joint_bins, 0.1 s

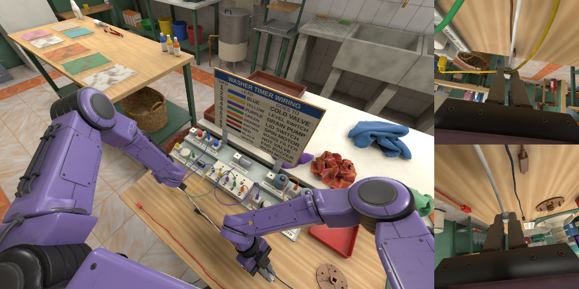R joints 84 1 50 103 65 106 3, 245 -104 88, -24 -63 -74, 90 -42 6, 12. L joints 106 29 15 104 28 72 -37, 480 414 88, 35 64 -69, -89 45 -4, 12. Torso joints 824. Base. Camera 125 25 797, 62 21 -76, 32 -95 0

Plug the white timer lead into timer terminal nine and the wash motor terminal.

134 133 133 134 127 128 134 0 157 144 124 145 147 120 115 0 128 128 128 128
